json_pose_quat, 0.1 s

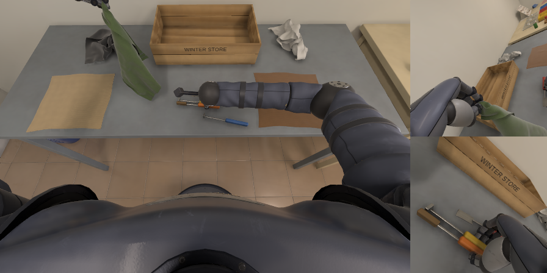R 525 -9 17, 0 0 -100, 100 -8 0, 26, tips 16 29 124, 21 70 126, 4 70 125, -12 69 122, -27 67 109. L 591 274 353, 24 -24 -94, -66 67 -34, 0, tips 15 -55 118, 23 -57 126, 4 -48 122, -12 -50 122, -28 -52 110. Base. Head 0 66. Camera 110 1 595, 41 0 -91, 0 -100 0
{"right": {"position": [0.525, -0.009, 0.017], "rotation": [0.001, 0.736, 0.677, 0.001], "gripper": 0.026, "thumb": [0.016, 0.029, 0.124], "index": [0.021, 0.070, 0.126], "middle": [0.004, 0.070, 0.125], "ring": [-0.012, 0.069, 0.122], "little": [-0.027, 0.067, 0.109]}, "left": {"position": [0.591, 0.274, 0.353], "rotation": [0.066, -0.373, 0.911, -0.161], "gripper": 0.000, "thumb": [0.015, -0.055, 0.118], "index": [0.023, -0.057, 0.126], "middle": [0.004, -0.048, 0.122], "ring": [-0.012, -0.050, 0.122], "little": [-0.028, -0.052, 0.110]}, "base": [0.000, 0.000, 0.000], "head": [0.001, 1.150]}

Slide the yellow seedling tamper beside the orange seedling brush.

{"right": {"position": [0.522, -0.032, 0.021], "rotation": [0.001, 0.742, 0.671, 0.000], "gripper": 0.011, "thumb": [0.017, 0.047, 0.119], "index": [0.021, 0.058, 0.123], "middle": [0.004, 0.066, 0.124], "ring": [-0.012, 0.068, 0.121]}, "left": {"position": [0.590, 0.273, 0.353], "thumb": [0.020, -0.076, 0.103], "index": [0.020, -0.034, 0.115], "middle": [0.005, -0.045, 0.120], "little": [-0.028, -0.051, 0.110]}}
